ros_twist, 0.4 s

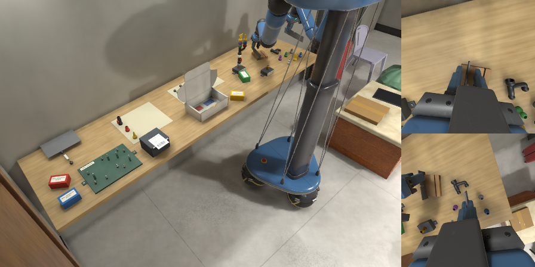R 484 -274 1075, 25 1 -97, 0 -100 -1, 2. L 599 -80 945, 33 -7 -94, -20 -98 0, 30. Base. Camera -1011 1225 2049, 64 -32 -70, -48 -88 -4

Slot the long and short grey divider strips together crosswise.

right_twist: {linear: {x: 0.000, y: 0.000, z: 0.000}, angular: {x: 0.00, y: 0.00, z: 0.00}}
right_gripper: {position: 0.000}
left_twist: {linear: {x: 0.013, y: -0.003, z: -0.036}, angular: {x: 0.00, y: 0.00, z: 0.00}}
left_gripper: {position: 0.030}
cmd_vel: {linear: {x: 0.000, y: 0.000}, angular: {z: 0.000}}
